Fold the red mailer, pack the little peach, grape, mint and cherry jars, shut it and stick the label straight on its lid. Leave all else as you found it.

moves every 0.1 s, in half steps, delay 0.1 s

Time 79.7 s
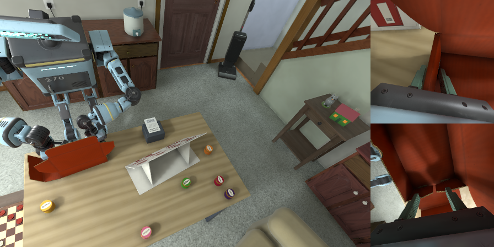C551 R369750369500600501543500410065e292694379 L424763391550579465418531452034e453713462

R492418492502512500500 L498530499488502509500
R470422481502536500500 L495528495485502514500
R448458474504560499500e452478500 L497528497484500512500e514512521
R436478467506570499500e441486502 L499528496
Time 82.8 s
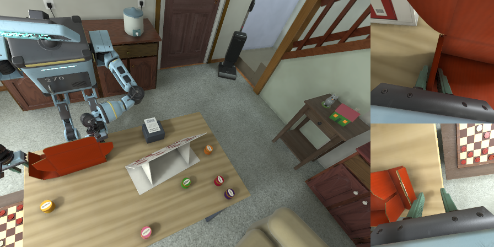C551 R341756355521598507413521455041e260698386 L422763390539582458414515451022e457714466

R552490512505508439500e453518526
R554492511506512433500
R558492510502516435500
R565492511495522448500
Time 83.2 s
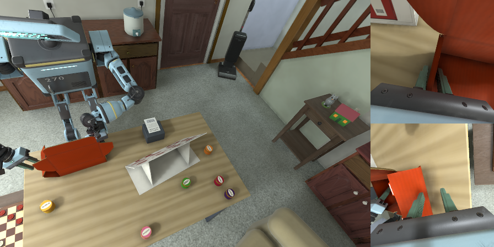C551 R351753359556582508426555462040e252702390 L422763390539582458414515451022e457714466

R567492512488526460500
R563494511483524480500e506508500
R552498510481520497500e518502489
R547498507478516503500e528514489
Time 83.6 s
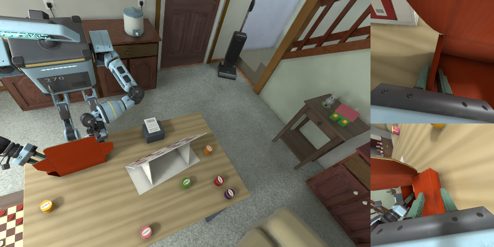C551 R365750362578562489439572468041e250706393 L422763390539582458414515451022e457714466

R539508507474512519497e542526487
R532514502469510539500e562518476
R520524499468506553500
R512530497468502562500
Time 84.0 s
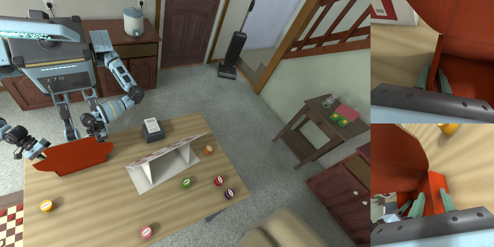C551 R372751365568568472427556461039e258710390 L422763390539582458414515451022e457714466

R508538498470500563500
R506538499472500561500e601496477
R503528497480500544500
R501514498
